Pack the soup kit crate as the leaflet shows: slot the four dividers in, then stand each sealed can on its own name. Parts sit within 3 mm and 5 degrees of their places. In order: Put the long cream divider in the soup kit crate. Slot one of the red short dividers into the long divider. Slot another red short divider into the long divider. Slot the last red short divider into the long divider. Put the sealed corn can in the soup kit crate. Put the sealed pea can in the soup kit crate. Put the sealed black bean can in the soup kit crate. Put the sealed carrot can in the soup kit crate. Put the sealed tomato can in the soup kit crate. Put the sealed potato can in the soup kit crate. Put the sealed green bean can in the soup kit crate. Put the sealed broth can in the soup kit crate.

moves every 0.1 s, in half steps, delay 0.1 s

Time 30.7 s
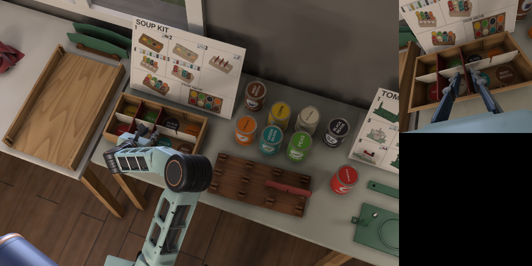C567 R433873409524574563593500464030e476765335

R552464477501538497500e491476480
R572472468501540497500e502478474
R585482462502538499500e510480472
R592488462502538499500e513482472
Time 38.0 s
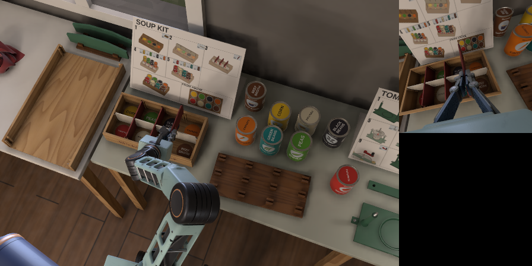C567 R453862403524571566594500466003e481751312

R499512503
R498516501
R500520500
R500526500
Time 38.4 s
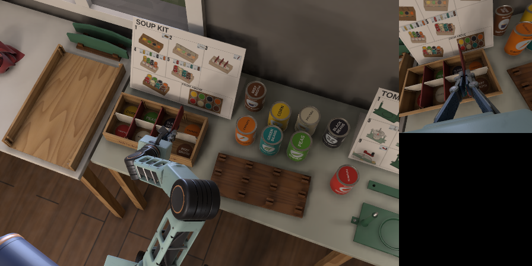C567 R453865404525571566594499465003e481752315

R500534500e522532529
R500544500
R500546500
R498546501
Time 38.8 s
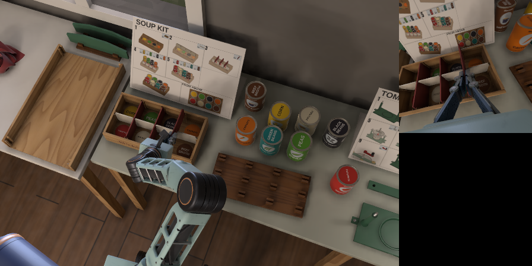C567 R453872404525571565594499465003e485759321

R498538501
R500532500
R499518498501500502500
hold
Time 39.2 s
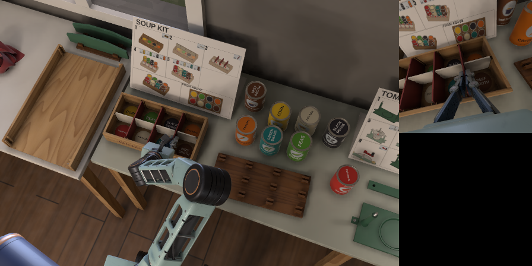C567 R453881404525571565594499465003e487766328

hold
R500500500500500500500
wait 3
R500500500500500500524
hold
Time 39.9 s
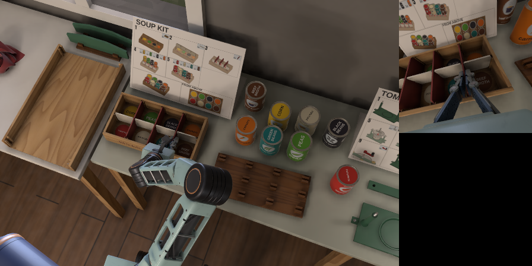C567 R453881404524571566594500466003e488767328

hold
hold
hold
R498482497
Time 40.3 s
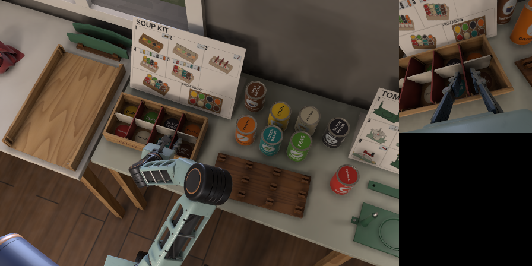C567 R453881404524571566594500466030e488767328

R497452492
R512438492500504500500
R535446498500510500506
R563458508500512500500
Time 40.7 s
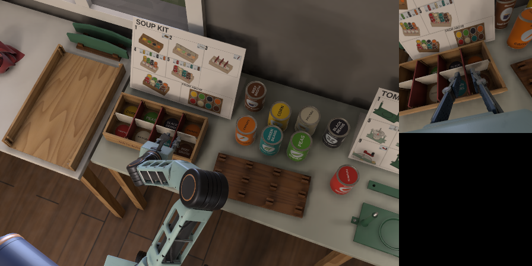C567 R455871402526571566593500463030e484756319

R587468514502514499519
R601470516502514499500e516484455
R602472515502512499525
R602474515502512499500
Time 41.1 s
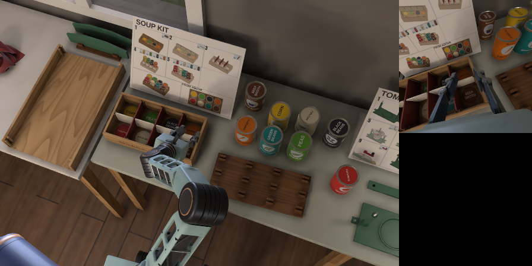C567 R471865405532570563589500455051e486753311

R605476516502514499525
R606478517503514498500
R605480516503514498524e520506484
R604486519502512499500
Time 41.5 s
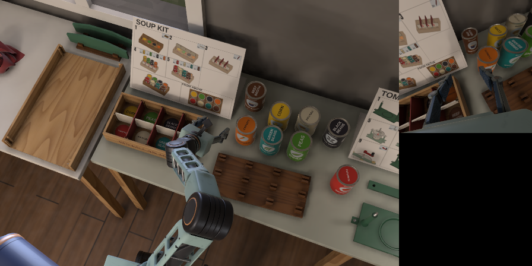C567 R493860408538569561585500447082e488751305

R607492519502512499500
R606496520502514499500
R606498520502514499500
R600502519503512498500e532530508
